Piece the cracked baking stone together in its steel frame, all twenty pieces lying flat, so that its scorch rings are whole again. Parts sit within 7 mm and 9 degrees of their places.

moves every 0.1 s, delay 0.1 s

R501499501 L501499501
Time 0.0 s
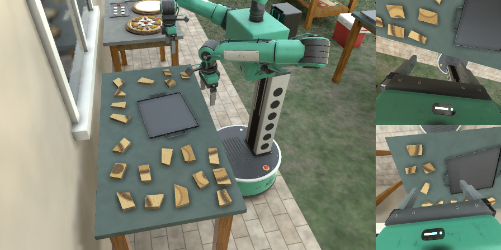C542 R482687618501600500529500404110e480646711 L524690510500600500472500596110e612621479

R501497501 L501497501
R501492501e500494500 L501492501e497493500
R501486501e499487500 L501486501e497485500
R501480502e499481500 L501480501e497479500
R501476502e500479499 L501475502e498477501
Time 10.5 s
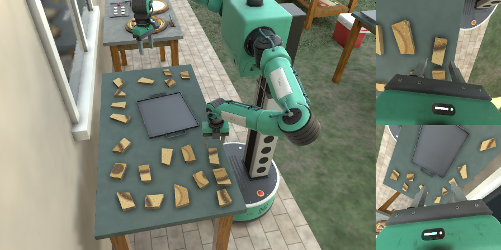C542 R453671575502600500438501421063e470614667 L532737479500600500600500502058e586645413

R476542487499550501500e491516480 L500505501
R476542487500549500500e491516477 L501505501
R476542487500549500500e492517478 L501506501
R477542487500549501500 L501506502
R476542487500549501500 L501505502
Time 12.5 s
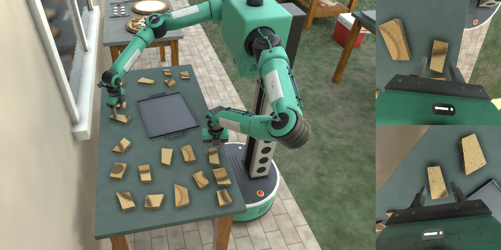C542 R412748550500600499535501594063e465656620 L532748479500600499600500502058e580648414

hold
hold
R502498502
hold
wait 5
R501502499 L501503501
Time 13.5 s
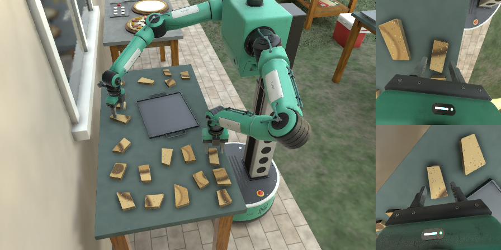C542 R412747550500600499535501594063e465656621 L532748479500600500600500502058e580648414

R500506497 L501507500
R501509497 L500509500
R501509499 L500510501
R501508501 L501509502
R500506502 L501507501
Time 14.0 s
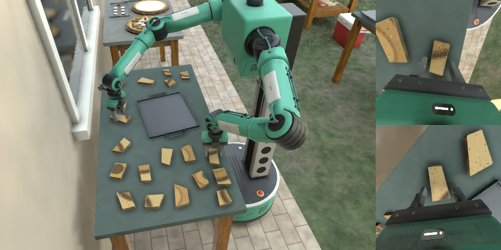C542 R412752549500600499535501594063e466659618 L532752479500600500600500502058e578650414

R501504502 L501504501
R501502501 L501502501
R501500501
hold
hold
R501499501500500500460
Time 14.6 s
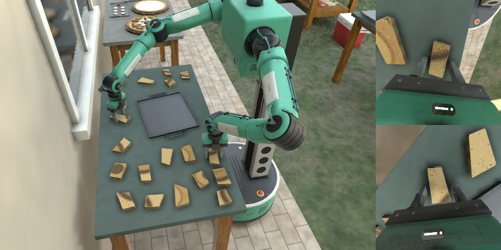C542 R412754549500600499535501594063e466661617 L532754479500600499600500502058e577651414

R501499501500500500460
R501499501500500500460
R501498502500500500490
R501497502500500500490
R501492501499500500490
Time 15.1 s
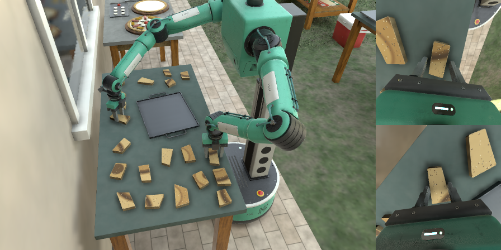C542 R412754549501600499534500594046e466661617 L532754479500600499600500502058e577651414

R502485501
R506478501500497500500
R514475501500492500500
R530479500500480499500
R546486499500468499500
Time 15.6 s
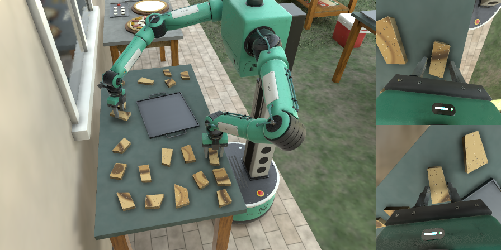C542 R415746549500600499529501596046e464655622 L532754479500600500600500502058e577651414

R557493498500461499500
R563497498500456499500
R565499498500454499500e498491508
R565499498499454500500e499490503 Le495498500
R565499498499455500500
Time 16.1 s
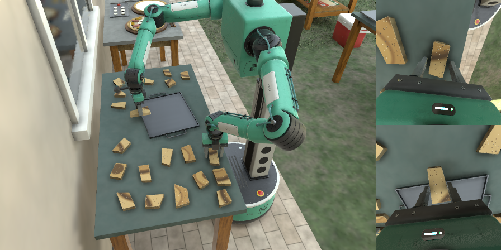C542 R444742548501600500458501591046e462647631 L532754479500600499600500502058e577651414

R565499498500455499500
R565500498500455499500
R564499497500455500500
R564500497500455500500e502497479
R560500498500458500500e503497475
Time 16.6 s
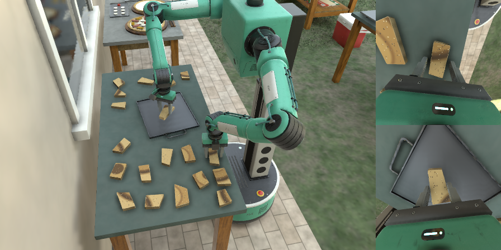C542 R478742546501600500404501529045e462644629 L532754479500600500600500502058e576650414

R554502499500462500500e503498476
R546504499500468499500e503502479
R534503500500476499500e503502483
R523503500500484500500
R513502500499491500500
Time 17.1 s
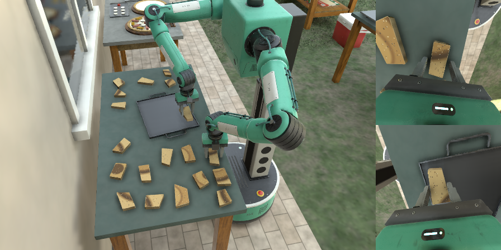C542 R505744545501600500407501464045e464643617 L532754479500600499600500502058e576650414

R507501501499496500500
R503500502500499500500
hold
hold
hold
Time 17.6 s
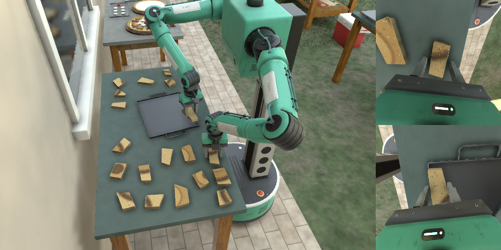C542 R508745545501600500410501456045e464644614 L532754479500600499600500502058e576650414

hold
R501499501
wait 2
R502503499
R502506497500499501500
R502507498
R501507500
R500506501
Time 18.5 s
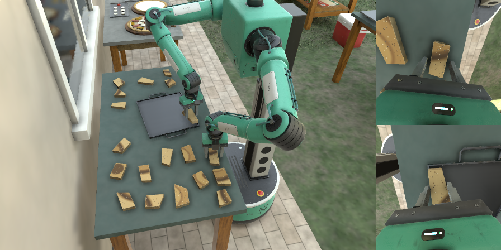C542 R509747544500600500410500455045e465645613 L532754479500600499600500502058e576650414

R500504501
R501504501
R502505501
R503505500
R503503500
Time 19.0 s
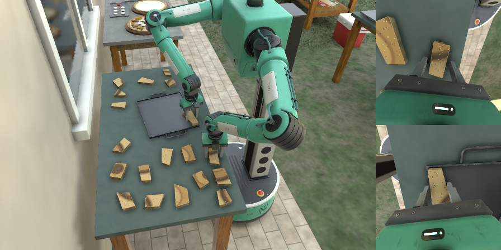C542 R509751544500600500410500456045e465648612 L532754479500600499600500502058e576650414

R502501500
hold
hold
hold
R502499501500500500520 L501499501500500500460
L501499501500500500460
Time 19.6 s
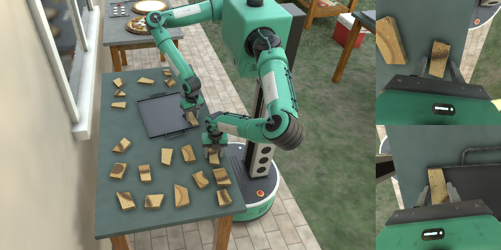C542 R509752543500600500410500456045e466649611 L532754479500600499600500502058e576650414

L501499501500500500460
L501499501500500500490
R500496501 L500496501500500500490
R500491501 L500490501500499500490
R500485504 L500482503
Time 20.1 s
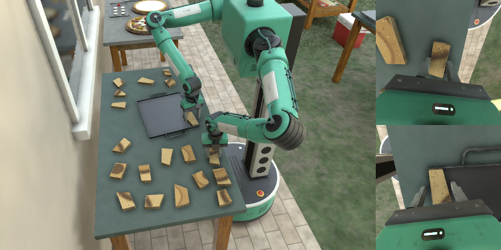C542 R509752543500600500410500456065e466649611 L532754479501600500600499502040e577650414

R500481508 L499476505
R499481521500502500500e495482517 L495477512499498500500
R496486538500504500500 L488483522499495500500
R494493552500504500500 L483490531500493500500
R493497560500504499500 L480495535500492500500
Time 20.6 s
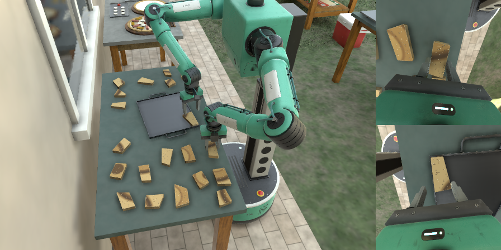C542 R508743552500600500409500458065e463641620 L530744484500600499600500507040e574649414

R495499563500505499500e497491558 L480498536500491500500
R496499564500506500500e502498566 L480499536500491500500e450513515
R496499563500505500500e511517583 L481499535500492501500e452512518
R496500563500505500500e521526595 L480499535500492501500
R496500564500505500500e532522593 L480499537500491500500
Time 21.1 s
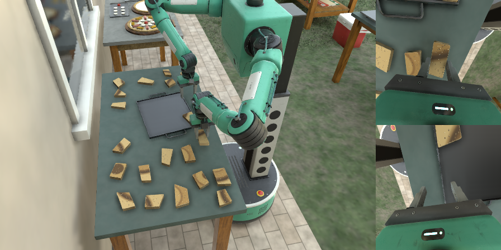C542 R504743585500600499406500466065e464641656 L518743502500600499597500523040e548656421

R496500564500505500500e543516590 L481498537500491500500
R496500564500505500500e554511588 L480499536501491500500
R497499563500506501500e564508582 L480499535501491500500
R497500563501506501500e567500570 L480499534500492501500
R497502562501505500500e568493559 L481500533500492501500
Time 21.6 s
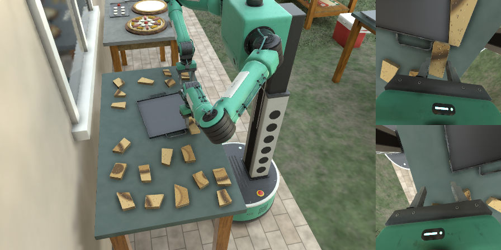C542 R502743619500600498403500476065e490650705 L507743522501600500592499539040e527663435

R498504556500504500500e565492546 L482502531500492500500
R498506549500504500500 L484503527500493500500
R498506538500504500500 L488503521500495501500
R500507527501503500500 L492504514501496501500
R501506517 L495503508
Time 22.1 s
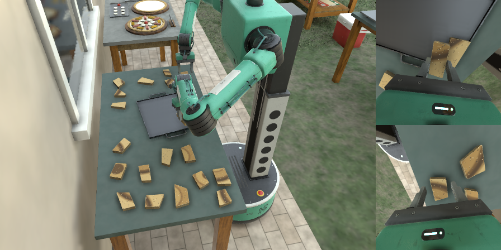C542 R500746648500600498401500484065e522646728 L498745538500600499586500551040e513669449

R501504508 L497502504500499500500
R500502503
L501500500
hold
hold
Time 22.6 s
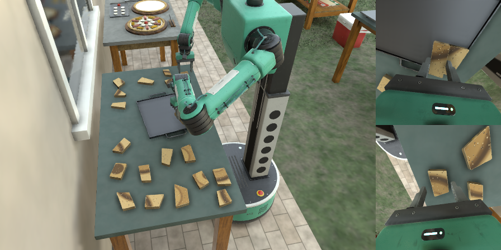C542 R500748653500600499401500485065e527645730 L496746541500600499585500553040e512671452

hold
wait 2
R501499498 L501499498
R501499497
L501499498
hold
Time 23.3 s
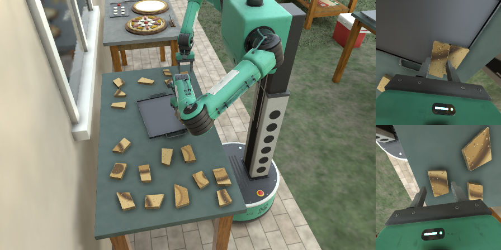C542 R500748653500600499401500485065e526645729 L496746540500600499585500553040e512671452

hold
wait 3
R500503501 L502503499
R500506502 L503507500501500500500
R500508501501500500500 L503508500
R500509500 L502507499
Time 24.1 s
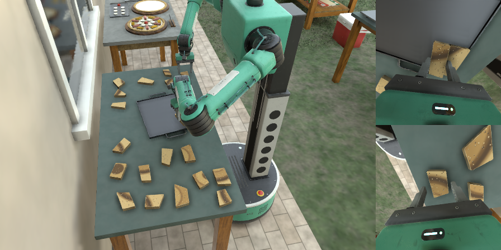C542 R499750653500600499401500485065e526646729 L496748540500600500585500553040e512672451

R501508500 L501506499
R501506500 L501505499
R501503499 L501504500
R501501499e500503500 L501504500
Re502503501 L503503499
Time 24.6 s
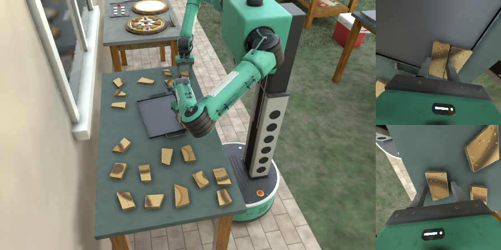C542 R499754653500600500401500485065e523647728 L496752540500600500585500553040e513674452

L505501498
hold
hold
hold
R501500499500499500460 L501499499500500500540
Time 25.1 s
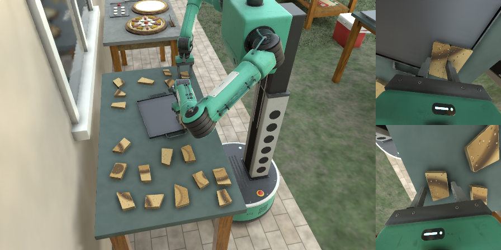C542 R499754653500600500401500485065e524648728 L497753540500600500585500553040e514674452

R501500499500499500460 L502499499500500501540
R502499500500500500460 L502499499500500501540
R502499500500501500490 L501500499500500500528
R501499499500500500490
R501499499500500500490 L501499500
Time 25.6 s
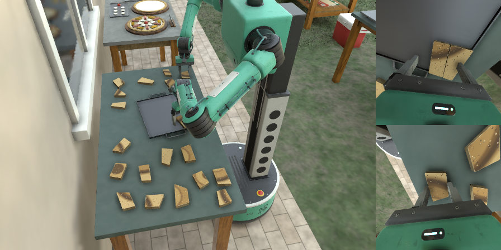C542 R499754653501600499401500485048e524648728 L497753540500600500585500553102e514674451

R501498499 L501498500
R501492499 L501494499
R501485498500499501500 L502489498
R501478495500497501500 L504483495500503500500
R501475488500493500500 L507480488500507500500
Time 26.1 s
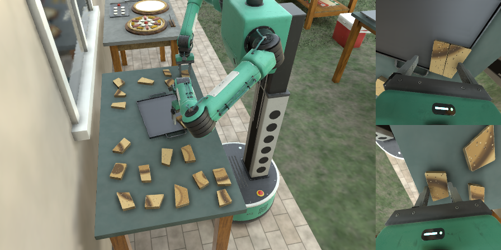C542 R499750653500600499401500483048e525647729 L498749540500600500585500552102e514673451

R500479472501484500500 L512484473500517500500e513478476
R500486455500475500500 L519490457500527500500e526473464
R499493445500468500500 L524495446500533500500e539473457
R500497440500464500500e432513454 L527498441500537500500e548472457
R501499439500464500500e433512444 L528500440500538500500
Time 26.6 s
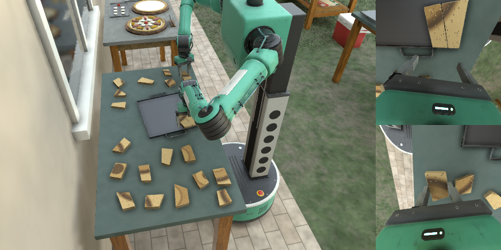C542 R499743633500600500417500445048e510650721 L506743520500600500599500511102e525662436

R500499439500464500500e439511440 L528499441500538500500
R501499439499463500500e446509435 L529499440499539500500
R500499440499464500500e453504433 L528500441499538500500
R500499440499464500500 L527500441500538500500
R500499440499464500500 L527500442500538500500
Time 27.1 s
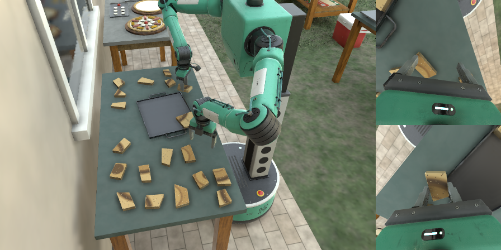C542 R498743599501600500471500404048e478655688 L521743487500600500582500443102e559648417

R500500441499464501500 L527500443499538500500
R499501444500466501500 L525502445499537500500
R499502450500469500500 L523504450499533500500
R500503459499474500500 L519506459499528500500
R500504470499481500500 L514507471499521500500
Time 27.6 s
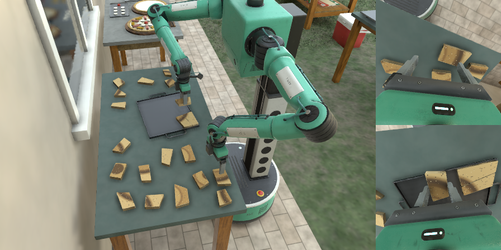C542 R498743569501600500533500405048e464655652 L534745458500600500531500405102e598642414

R499504480499487500500e498498474 L510506480500515500500
R500503489499492500500e499498484 L506504488500509500500
R500501496 L503503495
R500500500500499501500 L502501500499501500500
hold
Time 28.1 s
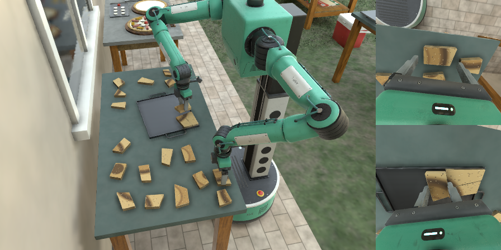C542 R498745561501600499549499413048e463655641 L538748449501600500512500401102e607641416

R501499501500500500500 L500499501
hold
hold
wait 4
L501499502
R501499503 L501499503
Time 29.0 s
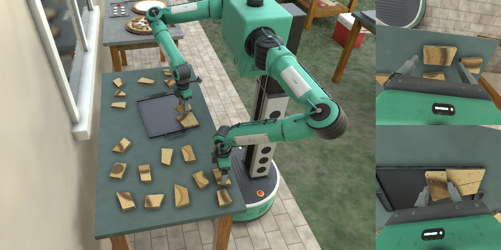C542 R498746561500600500549499413048e463655641 L538748449501600500511500401102e606641416

hold
hold
hold
R500503502 L501502502
R499507503501500500500 L501506502
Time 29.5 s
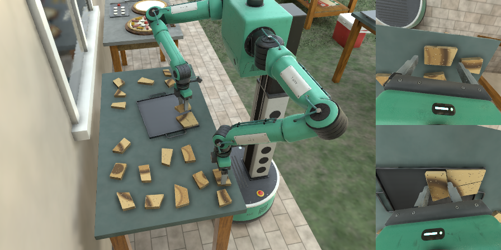C542 R498746561500600499549499413048e463655641 L538748450501600500511500401102e606641415

R499508502 L501508501
R501507501 L501508501
R501506501 L501507502
R501504501 L501506501
R501504501 L501504501
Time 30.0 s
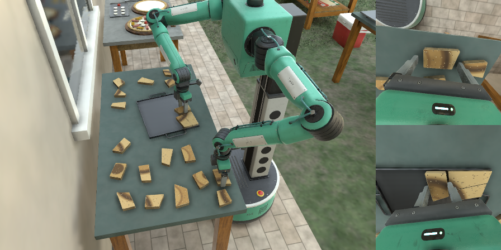C542 R497750561501600501549500413048e464657640 L538753450501600500511500401102e603642415

R501504501 L501502501
R502502500
R504500499
hold
R502499500
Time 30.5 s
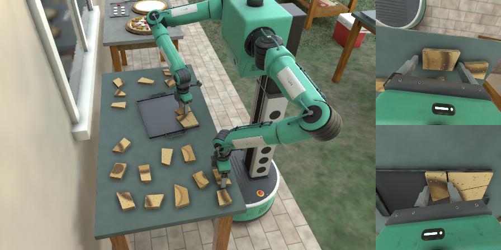C542 R498752561500600500549500413048e464658640 L538754450501600500511500401102e601642415

hold
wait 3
R502499501500500500515 L500499501500500501460
L501499501500500501460
R501499501 L501499501500500500460
L501499501500500500490
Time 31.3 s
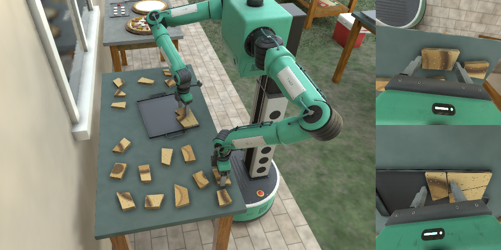C542 R498752561500600501549500413063e464658639 L538754450500600500511500401085e602642415

L501498501500500500490
R500495501 L501494501500500500490
R501490501 L500487502
R499484504500501500500 L499480505500498500500
R496481507500502500500 L498475511500496500500
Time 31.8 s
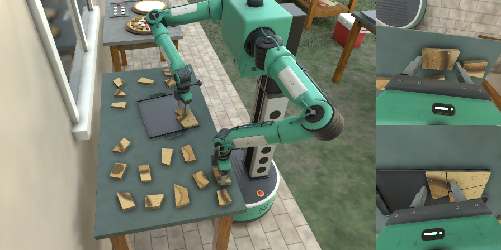C542 R498750561500600501549500413063e464657640 L538752450500600500511500401085e603641415

R489483517500505500500 L492478526500489500500
R481489527499509500500 L485485543500482500500
R474494535499511500500 L479492556500477499500
R471498539500512500500 L477496562500474499500
R471499540500513500500 L478498564500472500500
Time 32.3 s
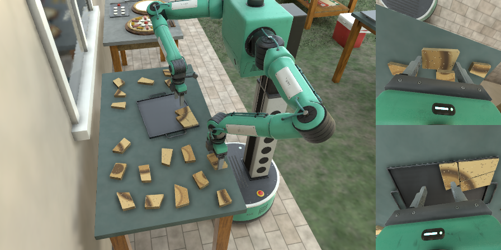C542 R490743571500600500539500408063e464651654 L531743466500600500535500407085e592643413

R472499540500513500500 L478499563500472500500
R472499540500513500500 L478499564500472500500
R472499540500513500500e514491537 L478499564500472500500
R471500540500513500500 L477498564500471501500
R471499540500513501500 L477498564500471501500
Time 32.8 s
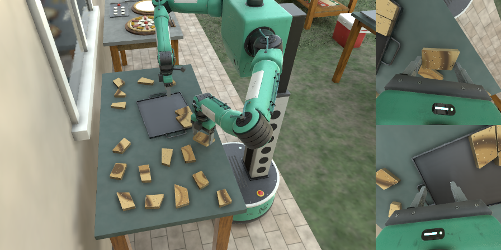C542 R474743592501600500515499401063e471647677 L519743500501600499577499436085e550655420

R471499540500513501500 L478499563501472500500
R471499539500512500500 L478499563501472500500
R472499539500512500500 L478499563500472500500
R472499539500513500500 L477499562500472501500
R472501538500513500500e513495518 L478499561500473501500
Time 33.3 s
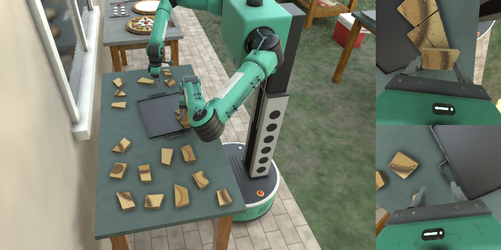C542 R458743614501600499491499400063e481645695 L506743535501600499599499484085e518671445

R473502537501512501500 L478500560501474501500
R475503534501511501500 L480501554501476501500e476517551
R479505529500510500500 L483503546501479500500
R484506521500507500500 L488503534500484500500
R489507514500505501500 L492503524500489501500
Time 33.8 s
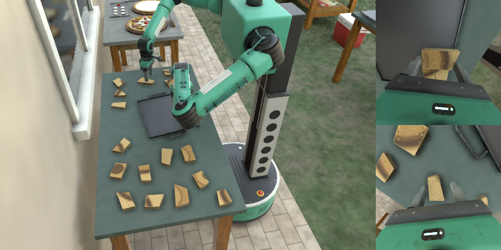C542 R443745633501600499470499405063e487644703 L494744565500600499596500530085e503682474

R495505508 L496503513501494501500
R499503503501501500500 L498502505501497501500
R500501500 L500500501
hold
L501499499500500500500
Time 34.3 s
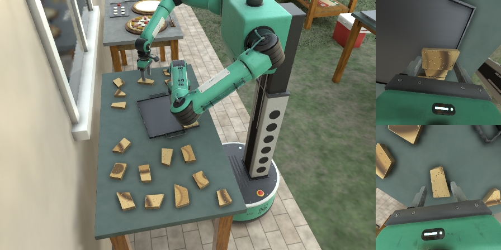C542 R440748637501600499465500406063e488645703 L492746573499600500591501541085e502685481

hold
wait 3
R502498498 L502499498
R502498497
R501498498
L501499499
